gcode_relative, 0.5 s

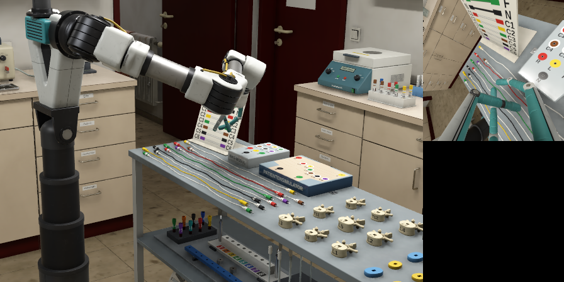R 604 -41 138, -1 62 -79, 5 -79 -61, 40, tips 0 53 154, 11 7 200, -11 7 200. Base. Camera -838 -1829 763, 60 75 -28, 79 -62 2

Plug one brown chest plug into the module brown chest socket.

G91 G1 X-0.4 Y8.1 Z-1.0 A0.6 B1.7 C-2.0 S39.6
